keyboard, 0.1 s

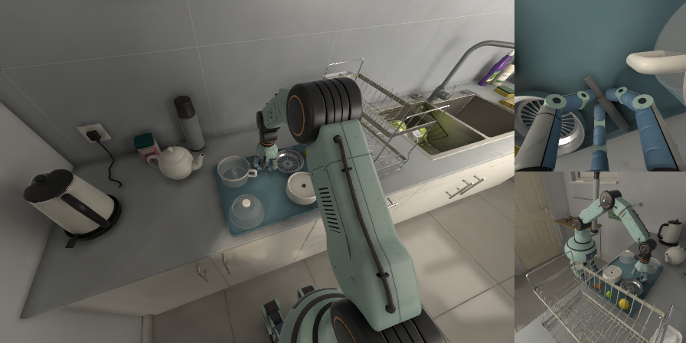R 38 656 561, 0 100 0, -75 0 66, 18, tips 0 -16 145, 16 9 146, -15 7 145. Base. Camera 675, 0 77 63, 100 0 0

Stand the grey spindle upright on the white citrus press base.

> x18
